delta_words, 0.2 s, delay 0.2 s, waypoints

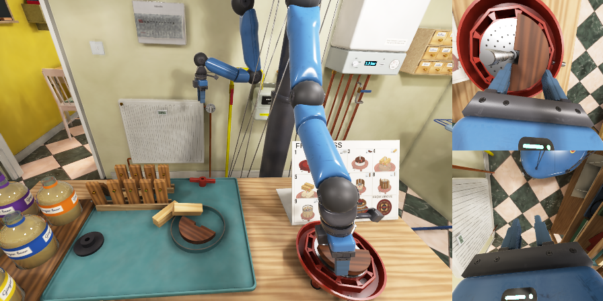R -129 417 1231, 0 100 0, 41 0 -91, 30. L 313 516 321, 29 96 -3, -11 0 -99, 63. Base. Camera 617, 2 53 85, 100 -5 0

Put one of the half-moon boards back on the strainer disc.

R left 1 L right 1 down 5 away 1 tipaway 0 close 9 B499500500
